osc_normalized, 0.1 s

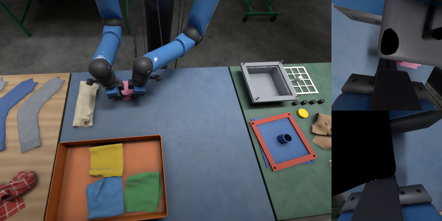R 381 -186 25, -3 9 -100, 99 15 -2, 6. L 369 -105 24, 1 -24 -97, -99 -15 2, 8. Base. Camera 738 10 704, -39 5 -92, 0 100 6

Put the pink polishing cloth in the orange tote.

[0.003, -0.001, 0.001, -0.005, -0.001, 0.000, 0.67, 0.000, -0.001, -0.006, -0.008, -0.001, 0.001, 0.91, 0.000, 0.000, 0.000]
